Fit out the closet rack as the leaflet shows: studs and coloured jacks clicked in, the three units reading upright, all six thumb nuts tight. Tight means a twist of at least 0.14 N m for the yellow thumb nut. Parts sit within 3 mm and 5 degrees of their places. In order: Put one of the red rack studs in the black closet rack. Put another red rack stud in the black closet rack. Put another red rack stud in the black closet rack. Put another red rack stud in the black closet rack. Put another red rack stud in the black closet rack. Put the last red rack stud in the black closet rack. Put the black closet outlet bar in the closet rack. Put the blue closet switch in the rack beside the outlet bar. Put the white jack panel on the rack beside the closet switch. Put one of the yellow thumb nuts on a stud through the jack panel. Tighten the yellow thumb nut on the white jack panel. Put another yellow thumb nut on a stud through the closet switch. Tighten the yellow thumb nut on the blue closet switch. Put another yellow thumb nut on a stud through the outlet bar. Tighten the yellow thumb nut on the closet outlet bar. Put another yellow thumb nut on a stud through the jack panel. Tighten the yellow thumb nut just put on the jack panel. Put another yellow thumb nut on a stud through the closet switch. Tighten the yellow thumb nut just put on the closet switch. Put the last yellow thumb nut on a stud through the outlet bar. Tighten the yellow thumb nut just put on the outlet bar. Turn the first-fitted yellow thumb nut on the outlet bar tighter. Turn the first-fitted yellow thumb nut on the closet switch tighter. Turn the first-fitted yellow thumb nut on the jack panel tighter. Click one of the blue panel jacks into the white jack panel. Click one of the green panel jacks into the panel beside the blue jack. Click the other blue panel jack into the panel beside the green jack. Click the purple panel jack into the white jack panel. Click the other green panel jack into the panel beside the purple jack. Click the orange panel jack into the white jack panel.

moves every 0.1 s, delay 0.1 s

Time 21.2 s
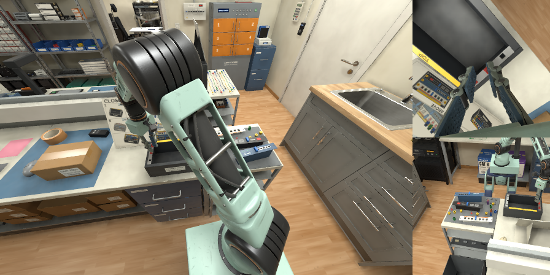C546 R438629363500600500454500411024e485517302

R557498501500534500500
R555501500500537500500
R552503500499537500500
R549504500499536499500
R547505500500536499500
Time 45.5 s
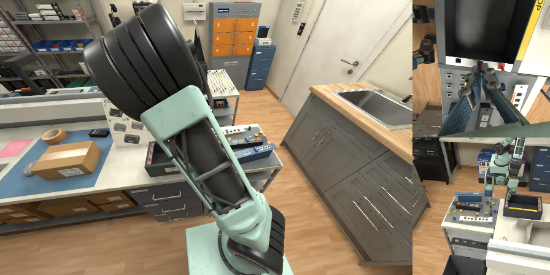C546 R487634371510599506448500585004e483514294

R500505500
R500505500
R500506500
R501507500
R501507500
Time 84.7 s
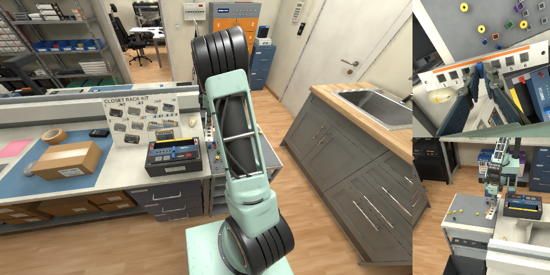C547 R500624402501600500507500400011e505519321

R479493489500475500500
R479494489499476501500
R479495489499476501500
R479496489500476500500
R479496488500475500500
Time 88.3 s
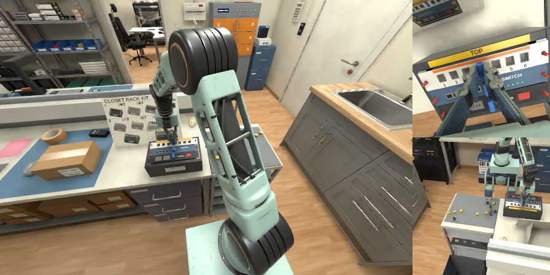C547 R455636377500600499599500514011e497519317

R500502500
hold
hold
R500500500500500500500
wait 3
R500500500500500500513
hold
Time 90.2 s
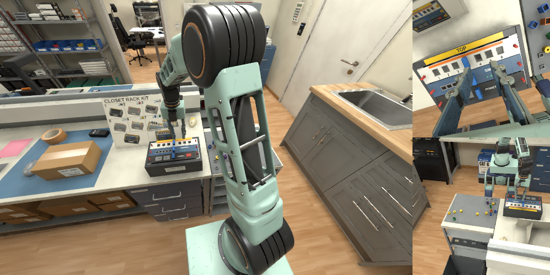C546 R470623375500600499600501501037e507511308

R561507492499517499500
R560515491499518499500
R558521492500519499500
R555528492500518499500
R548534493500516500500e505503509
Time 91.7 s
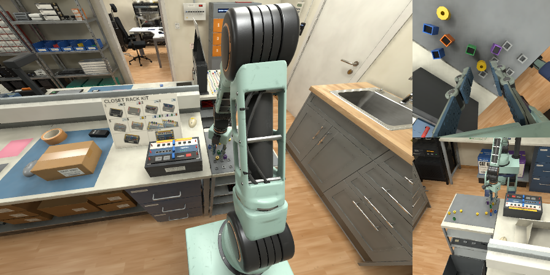C546 R515652369500600500587500451037e517513315

R500505499
R500511499
R500514499
R500512500
R500509500
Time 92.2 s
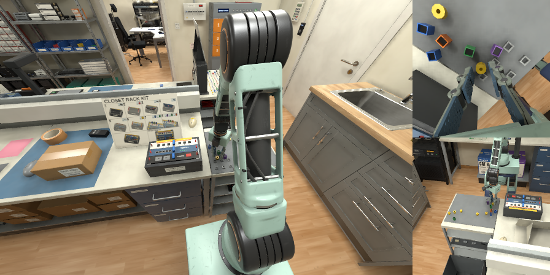C547 R515657368500600500587500451031e517515318

R500506500500500500470
hold
hold
hold
hold
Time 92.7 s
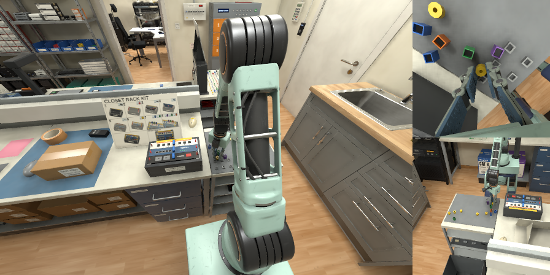C546 R515659369500600500587500451019e516516319

hold
R500499500
R499494500
R498487501500499500500
R492475503500495500500
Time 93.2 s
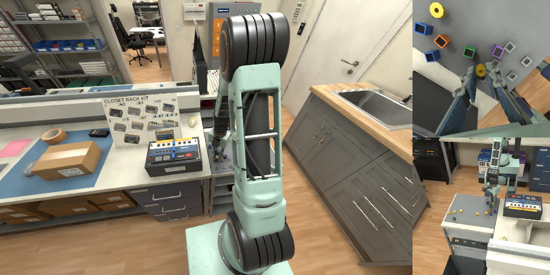C546 R515656369500600500587500451019e517515317

R484466507500490500500
R474461511499483500500
R467460514499477500500
R463463515499476500500
R462468515500476500500e491499496
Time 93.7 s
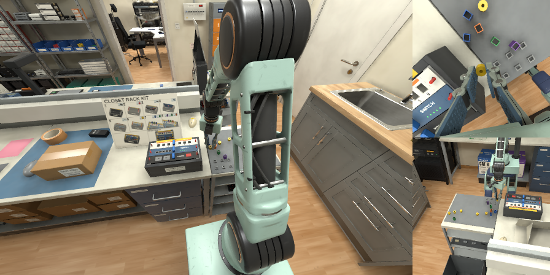C546 R500636375500600499598500482019e516510309

R466476514500480500500
R470482513500485500500
R475490511500490500500
R481498507500494501500
R489504504500497501500
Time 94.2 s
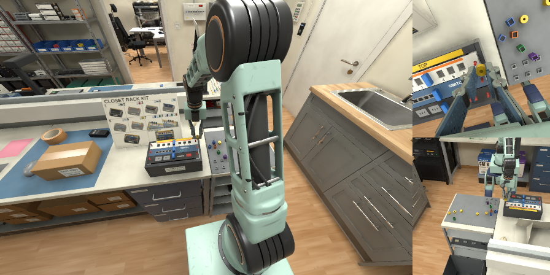C546 R485628381501600499600500508019e511512311

R497506502
hold
hold
hold
R500501500500498500500
R499503500500495500500
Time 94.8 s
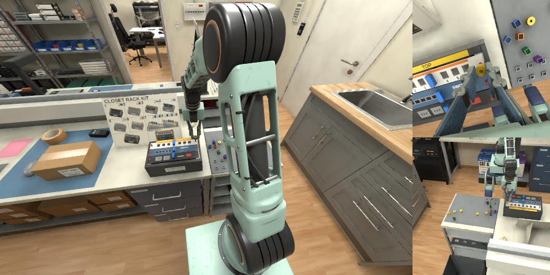C546 R484629381500600499600500509019e511512312

R499505500500494500500
R500506500500495500500
R501507500500495500500
R500507500500495500500
R500506500
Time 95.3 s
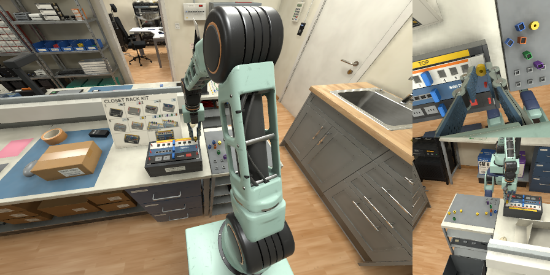C546 R484632381500600499598500519019e511513314

R500505500
R500503500
R500502500500504500500
R500502500500524500500
R500502500500547500500
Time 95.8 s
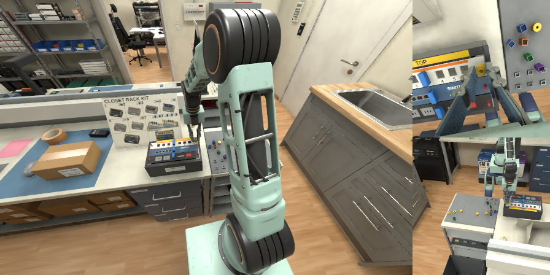C546 R484634381500600499599500514019e510514314

R500502500500557499500
R500502500500560499500
R500502500500561500500
R500502500500560500500
R500502500499561500500
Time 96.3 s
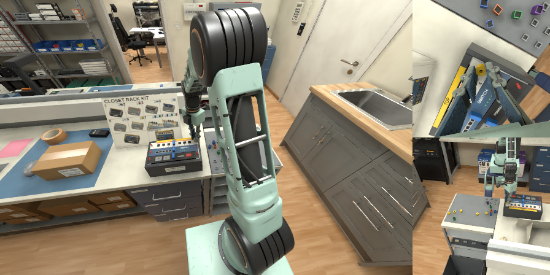C546 R484634381500600499560500420019e504514312

R501502500499561500500e483503496
R501502500500560500500
R500502499500559499500
R500502499499561499500
R500502499499560500500
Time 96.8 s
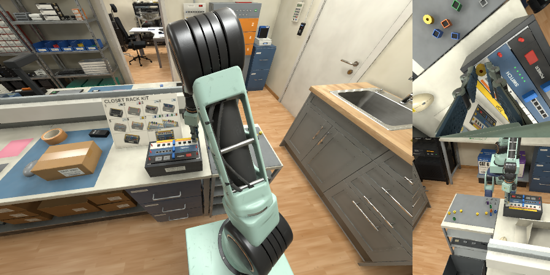C546 R484634382500600500454500411019e496515310

R500502499499560500500
R500502499499561500500e480507495
R500502499499561500500
R500502499499560500500
R500502499499560500500
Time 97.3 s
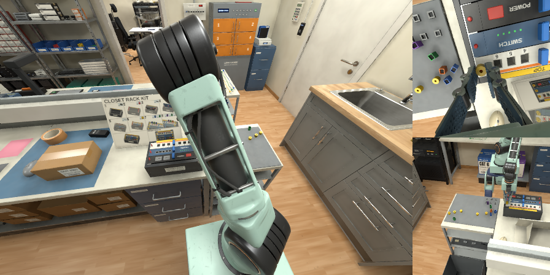C546 R484634382500600500400500503019e487518307

R500502499499560500500
R500502498500560500500e478511495
R500502498500560499500
R499502499499560499500
R499502499499561500500
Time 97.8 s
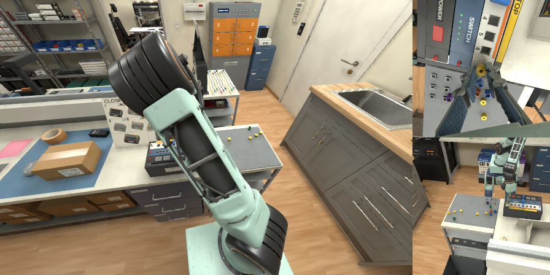C546 R485634382500600500459500591019e477523304

R499502499499561500500
R499502499500560499500e476518496
R499502499500560499500
R499502499499560499500
R500502499499561499500e479521497
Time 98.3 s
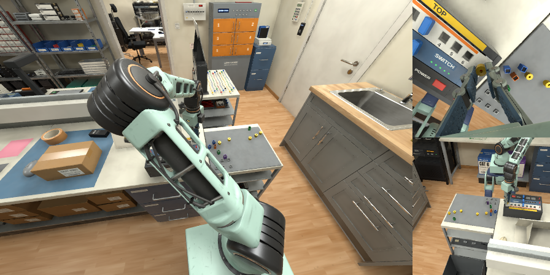C546 R485634382500600500564500576019e466531302

R500502499500561499500
R500503499500560499500
R500503499500556499500e483521499
R500502499500536499500
hold
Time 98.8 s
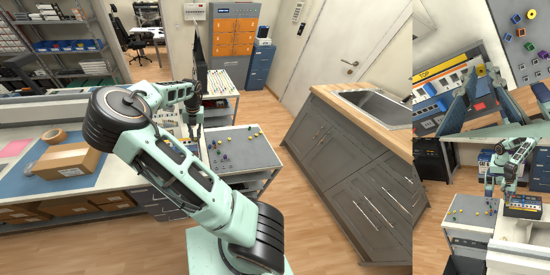C546 R484634382500600500598500482019e458540301

hold
R500502499499501500500
hold
hold
R500500500500500500500
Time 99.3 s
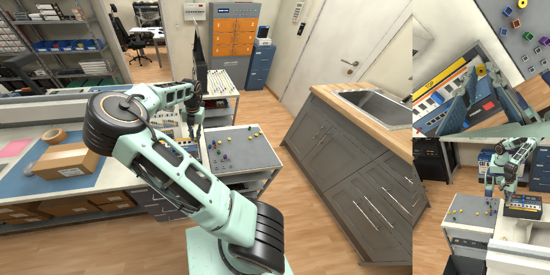C546 R484634382500600500597500477019e458541301

hold
hold
hold
R500500500500500500510
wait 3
R500500500500498500500
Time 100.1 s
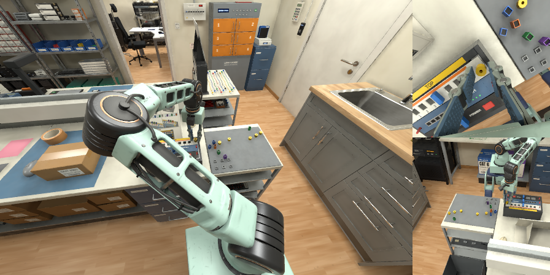C546 R484634382500600500597500477029e458541301

R500501500500480500500
R500502499500456500500
R500501499500444500500
R500500500500441500500e515483501
R500500500500440500500
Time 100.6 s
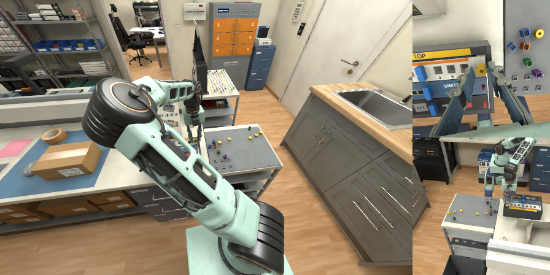C546 R484634381500600500586500551029e464533302

R500500500500441500500
R500499500500441500500
R500500500500441500500
R500500500500441500500e518487503
R500500500500441500500
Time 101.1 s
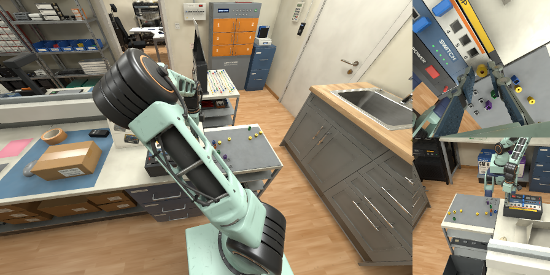C546 R484634381501600500491500600029e475524304

R500500500500441500500
R500499500500441500500
R500499500500442500500e518490505
R500500500500441500500
R500500500500440500500
